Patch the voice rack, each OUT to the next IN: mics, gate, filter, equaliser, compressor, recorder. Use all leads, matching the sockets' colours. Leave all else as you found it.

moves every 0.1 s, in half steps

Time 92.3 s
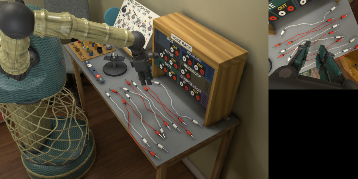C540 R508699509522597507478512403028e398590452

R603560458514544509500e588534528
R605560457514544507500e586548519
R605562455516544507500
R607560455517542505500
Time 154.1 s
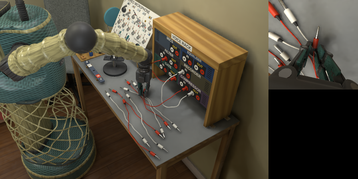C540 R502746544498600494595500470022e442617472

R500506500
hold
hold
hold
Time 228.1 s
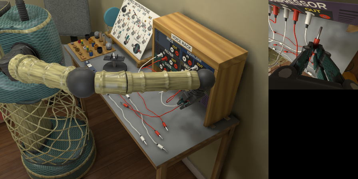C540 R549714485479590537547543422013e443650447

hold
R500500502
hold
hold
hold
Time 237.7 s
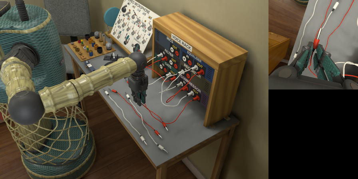C540 R497711490505600505583493555014e401649413

R532406418502574491500e456476487
R532406422502574491500e463474491
R534404429500576492500e476466501
R545402460498576490500e504456518
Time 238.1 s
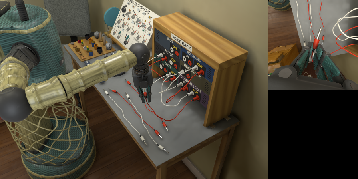C540 R504691473513599503599487501014e393643411

R557406498496574491500e530444537
R561422548494574491500e557432557
R562442589494576491500e575426576
R563464613494576491500e589426594
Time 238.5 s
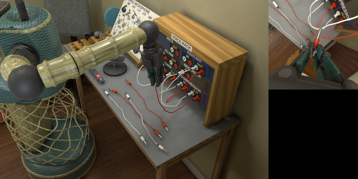C540 R515676482517598493587481454014e404629422

R564484617492572491500e593436603
R567518604492562493500e595460601
R571552583495550495500e590488589
R563580548497532497500e572514560
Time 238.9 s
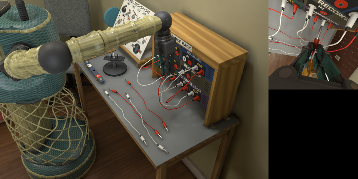C540 R529679504515597480556475421014e424620444

R549584518499514496500e549528530
R529564502502504498500e526526509
R514538499e513518501
R506514501
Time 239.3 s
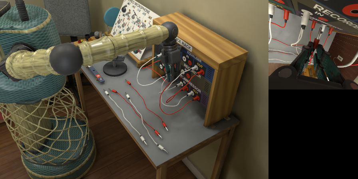C540 R537693507515597479550474417014e432625449

R500504500
hold
hold
hold
hold
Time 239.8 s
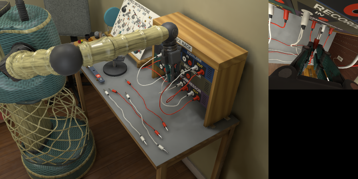C540 R537693506515597479550474418014e432625449

R507500505500500498500
R512502508502500498500
R514502509502500498500
R514502509
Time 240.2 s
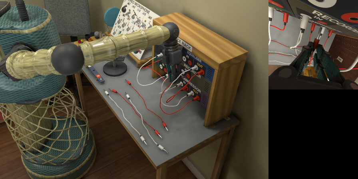C540 R539694508516597479550474417014e433626450

R514504507
R514508507
R514504509
R510498508
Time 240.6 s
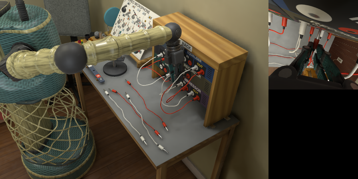C540 R542695509516597480550474417014e436626452

R507498505500500498500
hold
hold
R505500503506496491500
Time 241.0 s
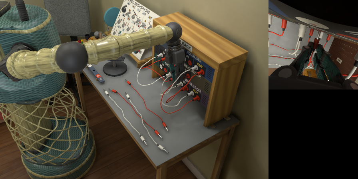C540 R543695510517596479550474418014e436626453

R509502506512494481500e480516461
R511504506517492474500e473522450
R514502507518492470500e469522449
R521500512513494477500
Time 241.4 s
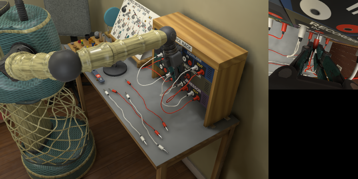C540 R544696510532594490550474417014e431630444

R528498519507496486500
R531500522
R522500516
R519500512501498496500
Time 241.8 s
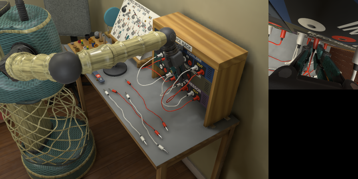C540 R548696512537593493550474417014e432631444

R519500512
R519500510
R516500509
R509500506
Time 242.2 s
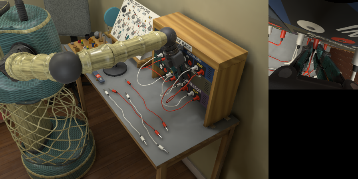C540 R548696512537593493550474417014e432631445

R505500505
R503500503
hold
hold
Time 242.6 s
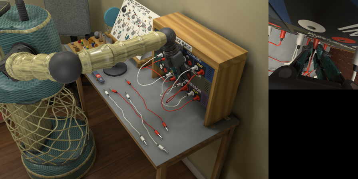C540 R548696512538592493550474417014e431630444

R503500503500500500510
R500498502500500500508
R494492501
R485478499e488496490
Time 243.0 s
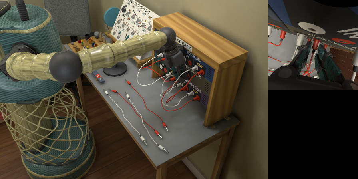C540 R548696512537593493550474417022e431630444

R470456494e476488483
R452440496500500500506e462476477
R427430503e450466474
R408436517e445466473
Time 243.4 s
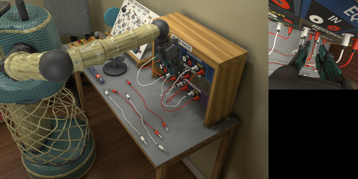C540 R537684512538592493550473417028e423625439

R401462543500496502500e455472481
R402492570499488504500e474480491
R407512583500472510500e491492498
R414518586499456516500e502504498
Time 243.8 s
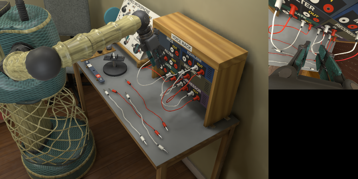C540 R516680524536593497559474423028e416621436

R418520585498442519500e511510502
R422522584496436519500e520512508
R423520588496434519500e530512518
R423520590494434520500e539508529
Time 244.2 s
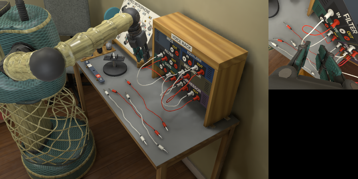C540 R501683539525597506586481452028e420623438

R427528589490432519500e547506539
R431540588487432515500e555508548
R443566578486432513500e562522550
R458592562486432513500e566534551
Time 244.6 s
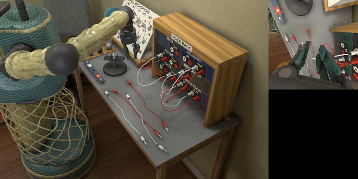C540 R484693560509599505599490507028e431624447

R480614539486436511500e565548546
R496622521485442507500e561558538
R506624507489456504500e550560526
R506618501494472501500e539556518
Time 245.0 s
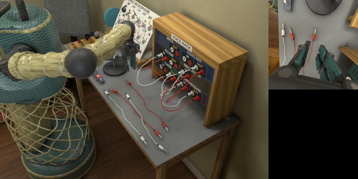C540 R482715565503600497589499545028e444636456

R503592497498486498500e524544509
R502562498e513528501
R500528498e507516503
R498508500e502506502
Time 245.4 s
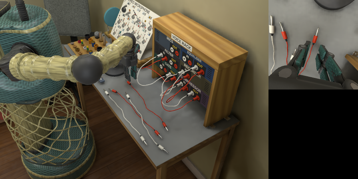C540 R483733565503600495584500554028e447643457

hold
hold
R502512500
R502526498500500502500
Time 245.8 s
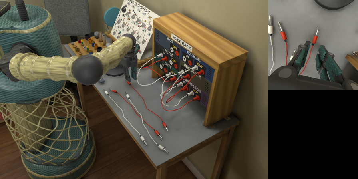C540 R483735565503600496585500553028e448643457

R500540498
R500544498e511528504
R500542500
R502536498
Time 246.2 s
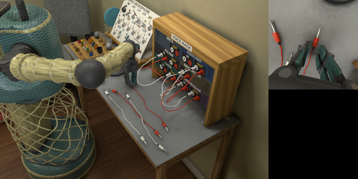C540 R483744564502600496585500553028e450648458

R500524498
R498514500
R500506502
hold
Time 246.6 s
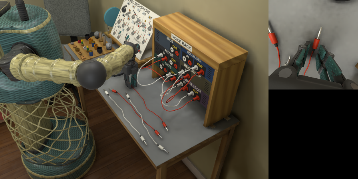C540 R483747564503600496585500553027e450649458

hold
hold
R500502500500500500472
hold
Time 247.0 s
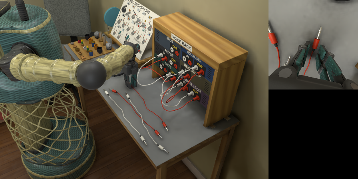C540 R483747564503600496585500553023e450650458

hold
hold
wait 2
R498494500
R498482500
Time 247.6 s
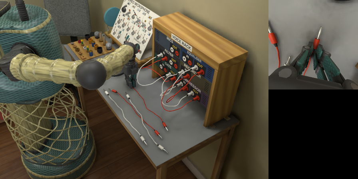C540 R483747564502600496585500553013e450649458

R492456493e485480489
R484424481e470466474
R475400467e452450459
R464388456e440446449
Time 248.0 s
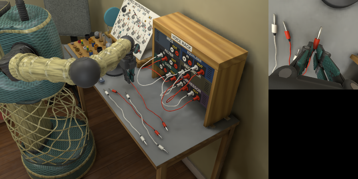C540 R481735561503600496585500553013e444642452

R461384449e431448445
R458384446e427452444
R460384445498500502500e426456448
R465380448e427458454
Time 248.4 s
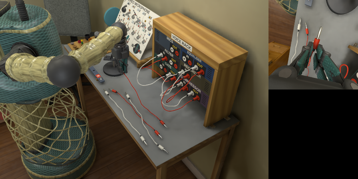C540 R472707549503600496585499553013e428632440

R481378459498504502500e438458468
R505378476498512502500e462456494
R539396483498528502500e482458512
R573428476498552502500e496466519
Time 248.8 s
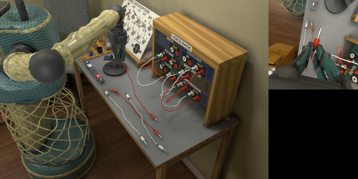C540 R472682542502600496590500544013e418623437

R591456464500572500500e502476520
R595472457500578500500e506482517
R593478456500580498500e508484519
R591482458500580498500e511484522
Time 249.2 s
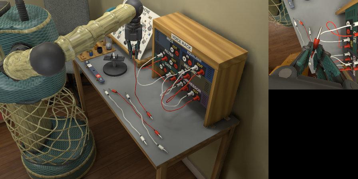C540 R492674533498600497599501490013e419619441

R592488462500580498500e516484527
R595496464500580498500e523488532
R594516472498580498500e530496535
R592546483497578497500e538506537
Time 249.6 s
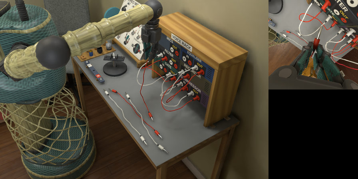C540 R512674526496600498577502436013e424616447

R579574496499562496500e542516532
R556592504500540498500e539526522
R532584507500520498500e531528512
R516558507e520520506
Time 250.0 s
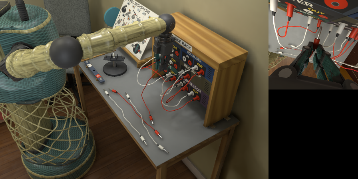C540 R525691526497600499552501415013e433621453

R505528505500502498500e508512500
R501508504
R500502502
hold
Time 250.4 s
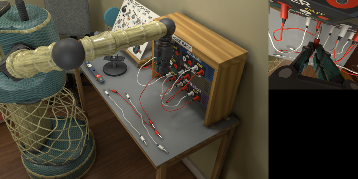C540 R525694526497600499551500414013e434623453

hold
hold
hold
R505498505
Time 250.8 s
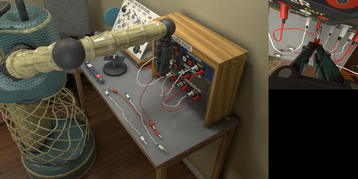C540 R525694527497600499551500414013e434623453

R510498510
R511500512
R510500510
R512504510
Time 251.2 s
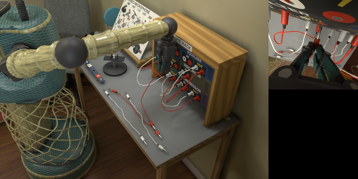C540 R528694529497600499551500414013e436623455

R514508509
R514506509
R512498508
hold
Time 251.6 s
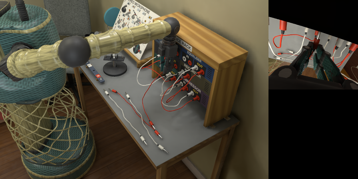C540 R531695530497600498551500414013e438623458

hold
hold
R503500503508500488500
R508502507513500477500
